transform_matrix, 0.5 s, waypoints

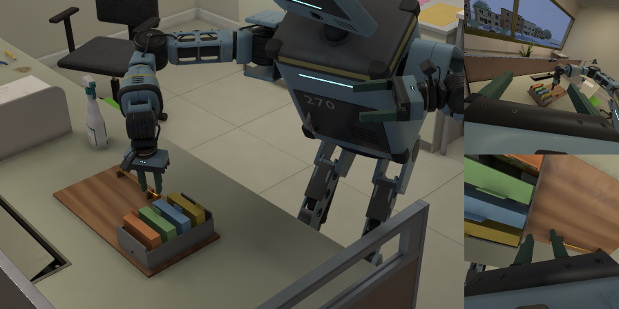R 518 -354 115, -7 -2 -100, 31 -95 0, 33. L 428 209 482, 53 -84 -7, -84 -54 8, 110. Base. Camera 1651 731 1164, -69 -49 -52, -56 83 -4
right matrix: 0.948 0.309 -0.075 0.518 0.309 -0.951 -0.024 -0.354 -0.078 0.000 -0.997 0.115; gripper: 0.033
left matrix: 0.105 -0.841 0.531 0.428 -0.017 -0.536 -0.844 0.209 0.994 0.079 -0.071 0.482; gripper: 0.110
base: 0.000 0.000 0.000

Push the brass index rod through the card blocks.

right matrix: 0.500 0.858 -0.119 0.474 0.834 -0.514 -0.199 -0.382 -0.231 0.000 -0.973 0.096
left matrix: 0.102 -0.841 0.532 0.427 -0.017 -0.536 -0.844 0.209 0.995 0.078 -0.069 0.484
